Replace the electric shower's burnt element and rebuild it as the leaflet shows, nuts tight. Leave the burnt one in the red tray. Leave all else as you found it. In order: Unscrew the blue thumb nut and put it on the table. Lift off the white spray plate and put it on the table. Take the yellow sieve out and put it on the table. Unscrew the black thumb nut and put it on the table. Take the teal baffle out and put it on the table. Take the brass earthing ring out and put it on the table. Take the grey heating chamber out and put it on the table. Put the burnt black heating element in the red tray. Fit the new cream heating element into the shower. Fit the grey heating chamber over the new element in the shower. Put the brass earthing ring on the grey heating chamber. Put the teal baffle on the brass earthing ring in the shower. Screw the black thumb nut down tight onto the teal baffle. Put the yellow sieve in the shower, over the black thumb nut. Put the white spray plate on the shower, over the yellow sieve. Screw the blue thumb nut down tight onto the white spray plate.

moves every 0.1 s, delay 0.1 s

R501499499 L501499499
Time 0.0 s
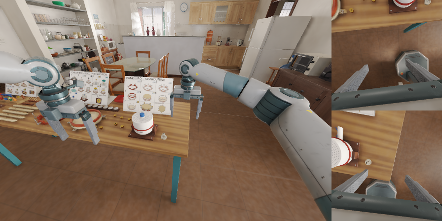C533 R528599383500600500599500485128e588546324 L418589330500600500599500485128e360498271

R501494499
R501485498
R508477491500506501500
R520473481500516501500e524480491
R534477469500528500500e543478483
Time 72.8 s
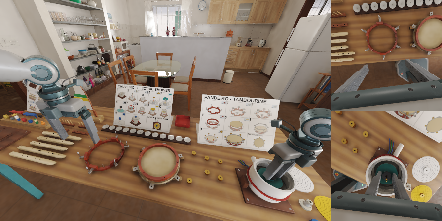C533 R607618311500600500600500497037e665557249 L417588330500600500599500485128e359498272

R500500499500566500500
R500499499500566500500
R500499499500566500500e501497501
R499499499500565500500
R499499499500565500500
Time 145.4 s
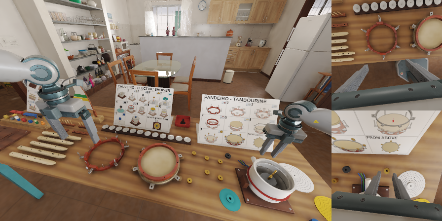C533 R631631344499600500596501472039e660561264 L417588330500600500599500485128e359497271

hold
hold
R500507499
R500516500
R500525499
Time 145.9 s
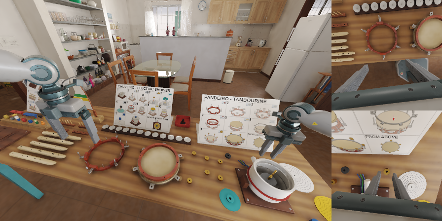C533 R631635344500600500596500472039e660562264 L417588330500600500599500485128e360497272

R499528499
R499524499
R500517499
R500509499
hold
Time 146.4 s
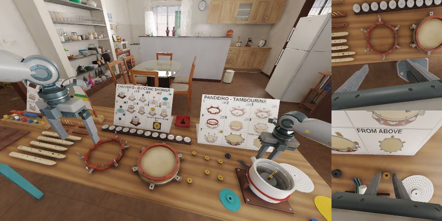C533 R631643344499600500596500472039e659566264 L417588330500600500599500485128e359497271

hold
R500499499500500499461
hold
hold
hold
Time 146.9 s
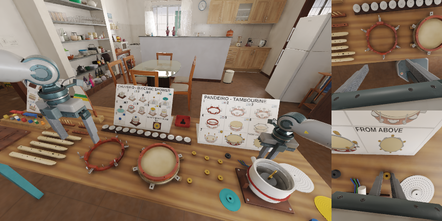C533 R631643344500600500596500472025e659566264 L417588330500600500599500485128e359497271

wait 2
R499491499
R499481499e500491502
R499464499e501483501
R498449498
R496438494
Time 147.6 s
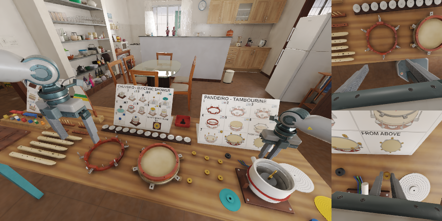C533 R630631344500600500596500472025e660561264 L417588330500600500599500485128e359497271

R493435489
R488437482
R482441474
R474451464
R469462456
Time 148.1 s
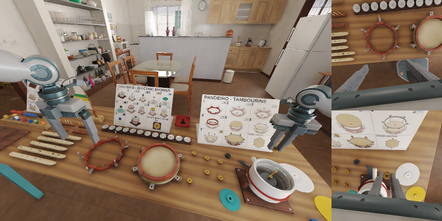C533 R625607336501600501596500472025e662552260 L417588330500600500599500485128e359497272

R464477450499500501500
R462489447e506493481
R464500450
R469506457
R478510470
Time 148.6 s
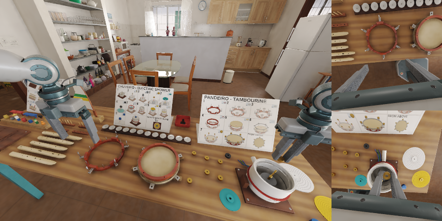C533 R610602316501600501596500472025e665550252 L417587330500600500599500485128e360497272

R487512481
R494509490
hold
hold
R499500499
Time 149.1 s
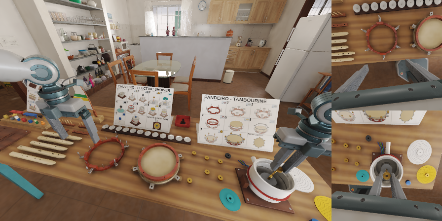C533 R607606311500600500596500472025e665551250 L417587330500600500599500485128e360497272

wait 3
R499501499
R499505499
R499511499
R500517499
R500524499
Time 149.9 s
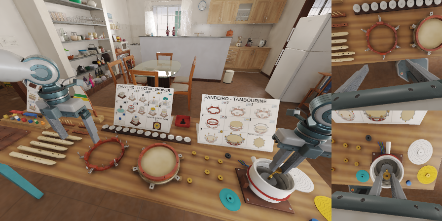C533 R606608311500600500596500472025e665552250 L417587330500600500599500485128e360497272

R500529499
R500530499
R500527499
R500520499
R500513499
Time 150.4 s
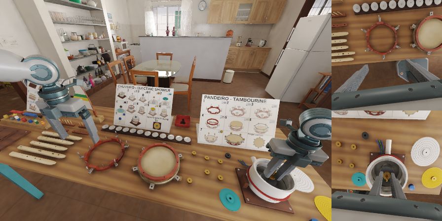C533 R607621311500600500596500472025e665557249 L417587330500600500599500485128e360497272

R500506499
hold
hold
hold
R499500499500500500510
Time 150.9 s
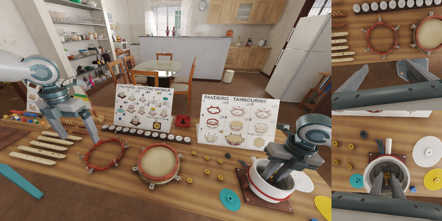C533 R607623311500600500596500472025e665558249 L417587330500600500599500485128e360497272

hold
hold
hold
R500496499
R500492499
R500483499
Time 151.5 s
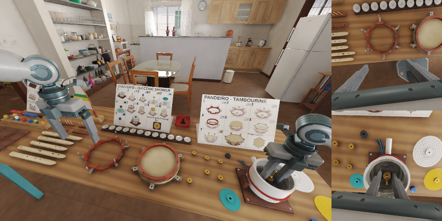C533 R606622311500600500596500472035e665557249 L417587330500600500599500485128e360497272

R500474499
R500464500e499486503
R500456499e498483505
R489456496e496481511
R470462491
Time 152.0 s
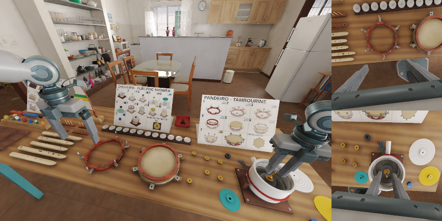C533 R605606310500600500596500472035e665552250 L417588330500600500599500485128e359497272

R451474486
R439487483
R436503481499500500506
R437518482e477499551
R445534483
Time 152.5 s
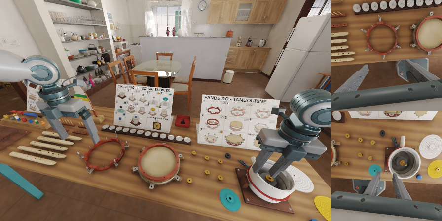C533 R582604304501600500596499472041e658548268 L417588330500600500599500485128e360497272

R455548486
R468555489500500501500
R480556493
R489547496
R495535497
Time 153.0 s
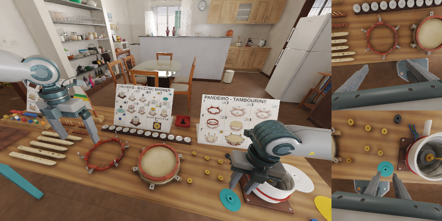C533 R569627300501600500596499472041e651560281 L417588330500600500599500485128e360497272

R498521498
Re500505499
R500503499
hold
hold
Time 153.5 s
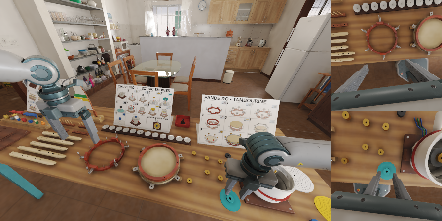C533 R568631300500600500596500472041e651563281 L417588330500600500599500485128e360497272

R500508499
R500517500
R500526499
R501528499
R501524499
R500516499
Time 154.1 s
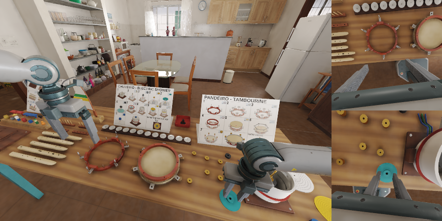C533 R568640300500600500596500472041e650569280 L417588330500600500599500485128e360497272

R500509499
hold
hold
R500499499500500500460
R500499499
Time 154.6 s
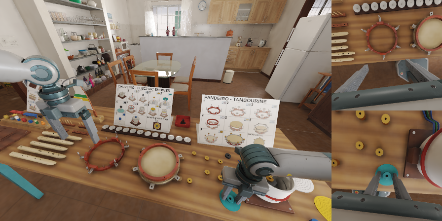C533 R568643300500600500596500472039e650571280 L417588330500600500599500485128e360497272

hold
hold
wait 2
R500491499
R501481499e500487502
R501465500e503476502
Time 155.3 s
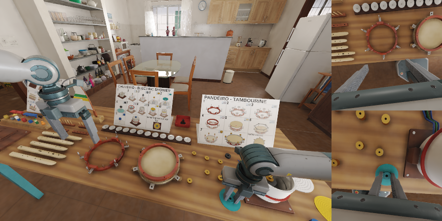C533 R568640300500600500596500472027e650569280 L417588330500600500599500485128e360497272

R502451500e504468501
R506440501e504461498
R511436501e507460492 Le501500502
R519437503e511463483
R528441506e515467474
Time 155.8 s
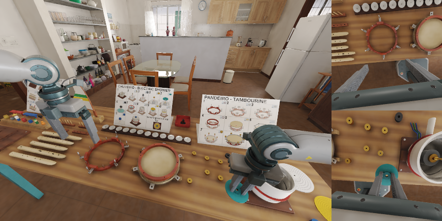C533 R572616301500600500596500472027e653553277 L417588330500600500599500485128e360497272

R540451509
R550462512
R558476514
R561488516
R557499514
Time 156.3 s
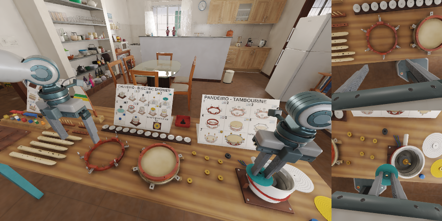C533 R590602306499600500596501472027e662548260 L417588330500600500599500485128e360498272

R549507512
R535511508
R521512505
R509508502
R503504500
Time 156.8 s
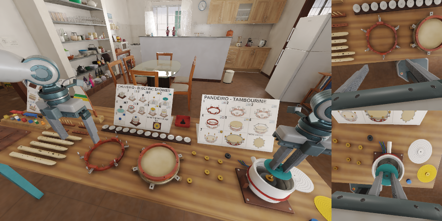C533 R606605311500600500596500472027e665552251 L417588330500600500599500485128e359498272

hold
hold
hold
R500501499
R499504499
R499510499
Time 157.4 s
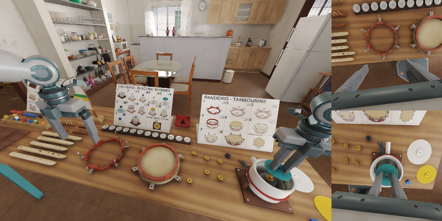C533 R607606311500600500596500472027e665552251 L417588330500600500599500485128e360497272

R499515499e500503500
R500521499e501505498
R500525499e501507498
R500526499e501509498
R499524499e500507500
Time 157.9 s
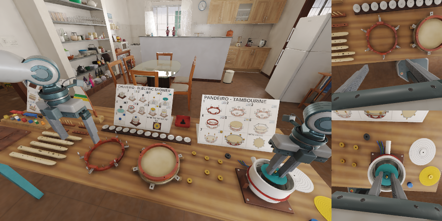C533 R607615311500600500596500472027e665555250 L417588330500600500599500485128e359498272

R499518499e500506499
R500512499
hold
R500502499
hold
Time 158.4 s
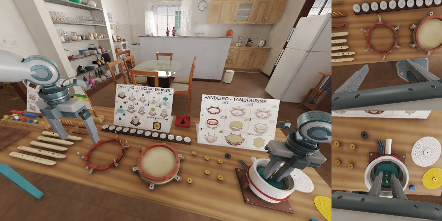C533 R607621311500600500596500472027e665556249 L417588330500600500599500485128e360498272

hold
R500500499500500500510
hold
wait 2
R499495499
R499487499
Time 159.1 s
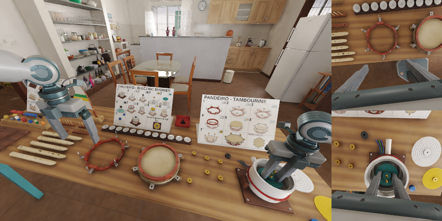C533 R607620311500600500596500472037e665556249 L417588330500600500599500485128e360497272

R499472499
R500456499
R496450508
R489457524500499500500
R481471540500498500500
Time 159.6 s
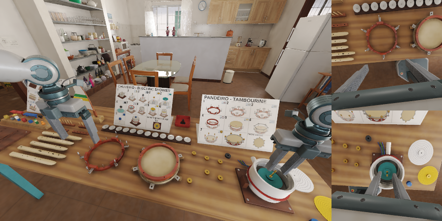C533 R605605314500600500596500472037e664551254 L417588330500600500599500485128e360497272

R476485551500497500500e477491556
R474497556500496500505e474492556
R474505556500496500500e473497553
R476516553501496500500
R477526549501496500500
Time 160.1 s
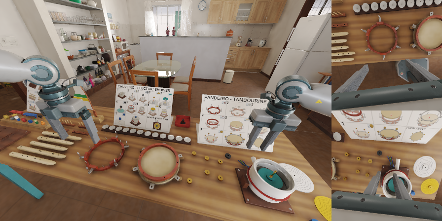C533 R594604339500600499597500478042e653549276 L417588330500600500599500485128e360497272

R481539542501496500500
R485549533501496500500
R490552523502496499500
R495549513502496500500
R498540506502496500500
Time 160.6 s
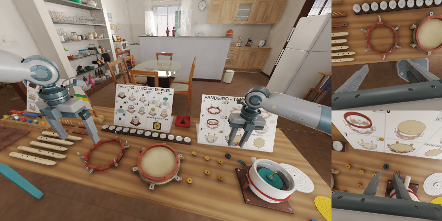C533 R588622350500600499599500483042e646558288 L417588330500600500599500485128e360497271

R500529502501497500500
R500518500
R500509500
R500503499500499500500
hold
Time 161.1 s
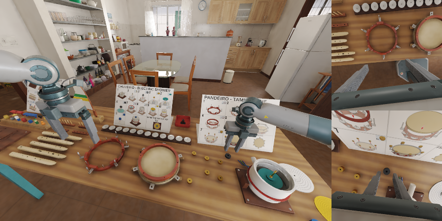C533 R588631351500600500599500486042e645562288 L417588330500600500599500485128e360498271

hold
hold
R500509499
R500518499
R500527498
R500529499
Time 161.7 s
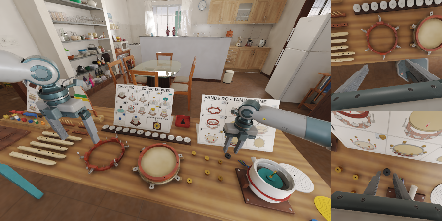C533 R588636351500600499599500486042e645565288 L417588330500600500599500485128e360498271

R500525499e499510500
R500518499501500500500
hold
hold
R501500499
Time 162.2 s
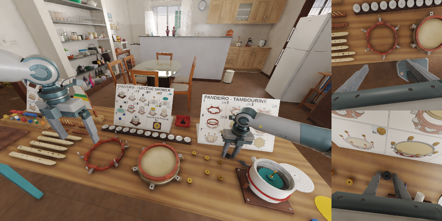C533 R588643351500600500599500486042e645567288 L417587330500600500599500485128e360497271

R501500499500500500460
R500500499500500500460
R500499499500500500471
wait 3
R500491499
R500480499
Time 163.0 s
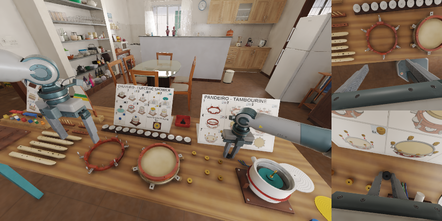C533 R588642351500600500599500486028e645567288 L417587330500600500599500485128e360497271

R501462498
R502447497
R503437492
R506434486
R510436476
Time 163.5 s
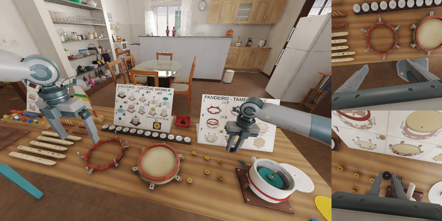C533 R589624350500600501599500486028e647558286 L417587330500600500599500485128e360497271

R515442467e516472477
R520453455e522477466
R524465447e526484457
R527479440
R528491438
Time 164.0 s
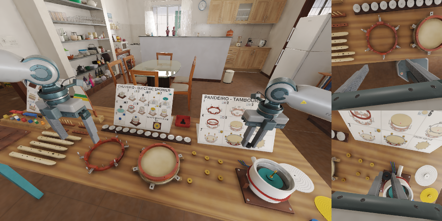C533 R598602331500600501599500486028e657549271 L417588330500600500599500485128e360498271

R526501441
R522507449
R515511463
R509512477
R504508489
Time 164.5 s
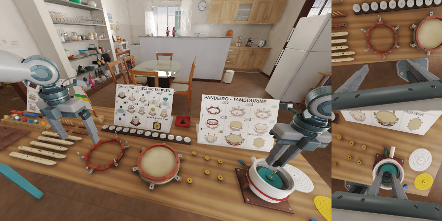C533 R606604313500600501599500486028e664552252 L417588330500600500599500485128e359498272

R502504495
hold
hold
hold
hold
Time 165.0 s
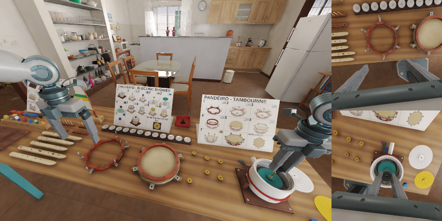C533 R607606311500600500599500486028e665552250 L417588330500600500599500485128e360498272

R500502500
R500506500
R499512499
R499518499
R499523499
R500524499
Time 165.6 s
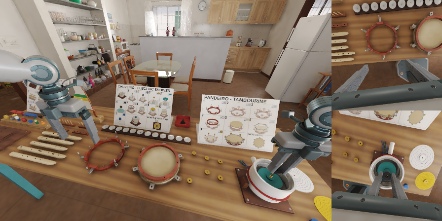C533 R607611311500600500599500486028e665554250 L417588330500600500599500485128e360498272

R500520499
R500514499
hold
R500503499
hold
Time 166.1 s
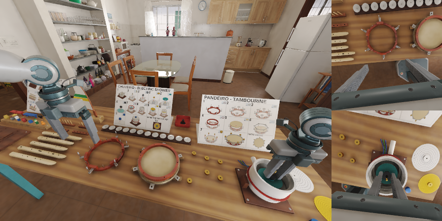C533 R607618311500600500599500486028e665557250 L417588330500600500599500485128e360498272

hold
R500500499500508500500e500497501
R500500499500518500500
R500500499500535500500
R500500500500551500500
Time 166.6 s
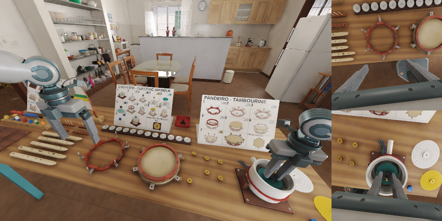C533 R607619311500600500595500468028e665556250 L417588330500600500599500485128e360498272

R500500500500561500500
R500500500500565500500e500498501 Le501500500
R500500500500566500500
R500500500500567500500
R500500500500567500500
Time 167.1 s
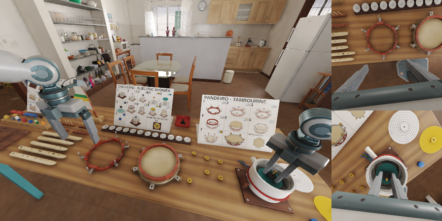C533 R607618311500600500530500405028e665556250 L417588330500600500599500485128e360497272

R500500500500567500500
R500500500500566500500e500498500 Le501501502
R501500499500566500500
R501500499500566500500
R501500499500567500500
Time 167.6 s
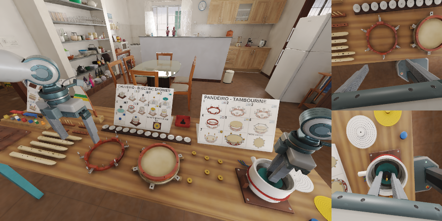C533 R607618311500600500437500423028e665555250 L417588330500600500599500485128e360497272

R500500499500567500500
R500500499500567500500e501499501
R500500499500566500500
R500500499500566500500
R500500499500566500500
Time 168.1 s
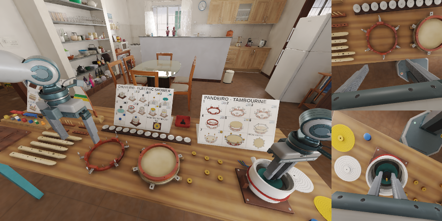C533 R607619311500600500401500511028e665556250 L417588330500600500599500485128e360498272

R500500499500567500500e500498500 Le501500501
R500500499500567500500
R500500499500566500500
R500500499500566500500
R500500499500566500500
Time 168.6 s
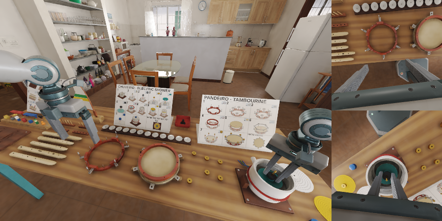C533 R607618311500600500464500593028e665555250 L417588330500600500599500485128e360497272

R500500499500567500500e500499500 Le502500502
R500500499500563500500
R500500499500545500500
hold
hold
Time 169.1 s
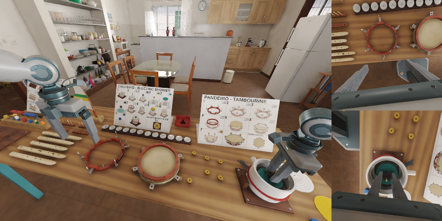C533 R607618311500600500530500595028e665555250 L417588330500600500599500485128e360497272

hold
hold
hold
R500500499500500500510
R500500499500500500508
hold
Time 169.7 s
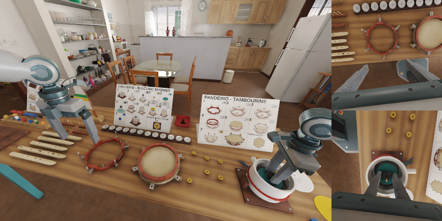C533 R607618311500600500532500595037e665555250 L417588330500600500599500485128e360497272

hold
R499499499500489500500
R500499499500468500500
R500499499500449500500
R500499500501438500500e500499500
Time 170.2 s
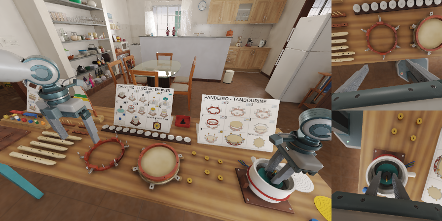C533 R607618311500600500493500600036e665555250 L417588330500600500599500485128e360497272

R500498500501435500500
R500499499500434500500
R499499499500434500500
R499499499500435500500e500499501 Le501500501
R500499499500435500500
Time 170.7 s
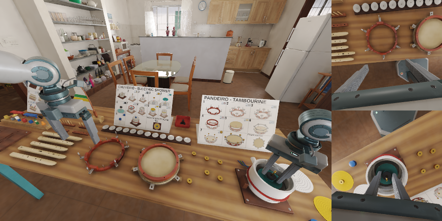C533 R607619311500600500413500549036e665556250 L417588330500600500599500485128e360497272

R500499499500434500500
R500499499500434500500
R500499499500434500500
R500500499500434500500e500499500 Le501500501
R500500499500434500500
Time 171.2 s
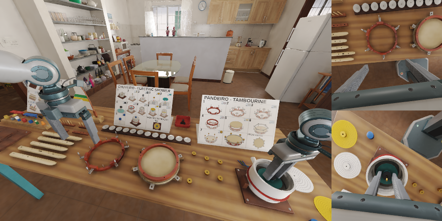C533 R607619311500600500407500464036e665556250 L417588330500600500599500485128e360497272

R500499499500435500500
R500499499500435500500
R500499499500435500500
R500499499500434500500e500500501
R499499499500434500500
